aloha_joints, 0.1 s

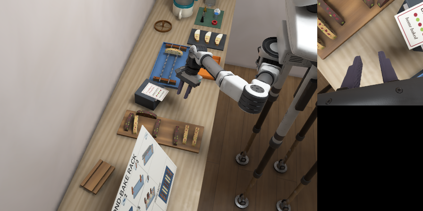R joints -77 108 87 135 95 90 -118, 615 118 971, 20 33 -92, 86 -51 0, 31. Torso joints 641. Base. Camera 573 1127 2107, 10 -63 -77, -98 -18 2
[-1.346, 1.883, 1.515, 2.362, 1.660, 1.573, -2.063, 0.28, 0.641, 0.000, 0.000, 0.000]

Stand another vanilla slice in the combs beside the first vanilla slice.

[-1.489, 1.878, 1.540, 2.326, 1.669, 1.578, -2.075, 0.28, 0.641, 0.000, 0.000, 0.000]
